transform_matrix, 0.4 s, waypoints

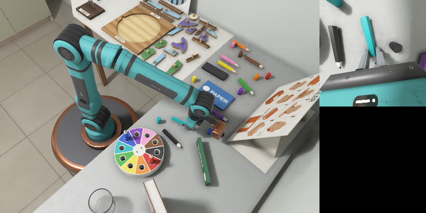R 605 41 16, -19 3 -98, 15 99 0, 19. Base. Camera 704 -513 1027, -22 50 -84, 92 39 -1
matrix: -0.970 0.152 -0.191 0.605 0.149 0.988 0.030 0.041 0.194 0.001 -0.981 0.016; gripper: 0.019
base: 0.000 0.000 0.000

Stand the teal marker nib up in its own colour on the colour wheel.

matrix: -0.972 0.148 -0.183 0.604 0.145 0.989 0.029 0.040 0.186 0.001 -0.983 0.033; gripper: 0.013
